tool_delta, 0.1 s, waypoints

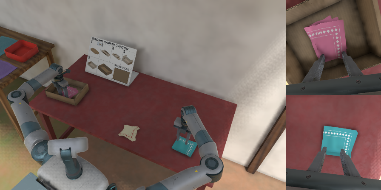R 269 1278 895, 0 100 -1, 88 0 -47, 45. L -570 1338 1328, 0 100 0, 82 0 -57, 56. Base. Camera 2158, 1 70 71, 100 -2 0

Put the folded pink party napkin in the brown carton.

R500501500500500500500 L501500489500500500500 B500500500
